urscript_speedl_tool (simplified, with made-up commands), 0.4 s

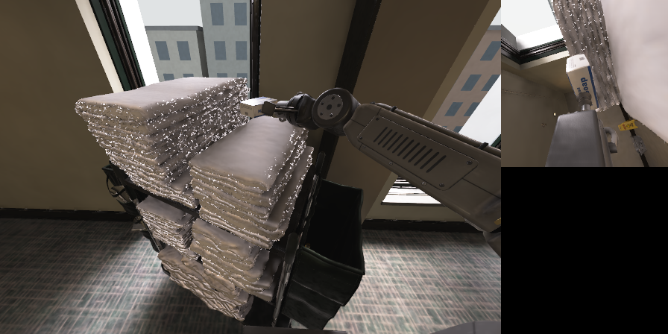R 39 144 477, -63 18 76, 11 98 -14, 0. Base. Camera 1595, 0 57 82, 100 0 0

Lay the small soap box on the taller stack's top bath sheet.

speedl(in_tool([-0.123, -0.187, 0.080, -0.04, 0.00, 0.00]), a=5)
rq_move(255)
set_base([0.000, 0.000, 0.000])
